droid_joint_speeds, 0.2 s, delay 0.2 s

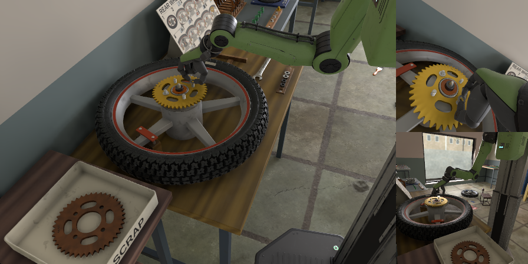R joints 5 16 102 -73 29, 511 -282 173, 1 2 -100, 90 -43 0, 7, tips 18 31 107, 18 61 108, 6 44 64, -10 42 58. Torso joints 896. Base. Camera 287 535 777, 19 -69 -70, -98 -21 -6

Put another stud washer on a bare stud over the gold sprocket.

[0.00, -0.02, -0.06, 0.06, -0.01, 1.00, 0.000, 0.000, 0.000, 0.000, 0.000, 0.000, 0.000, 0.000, 0.000, 0.000, 0.000, 0.000, 0.000, 0.000, 0.000, 0.00]
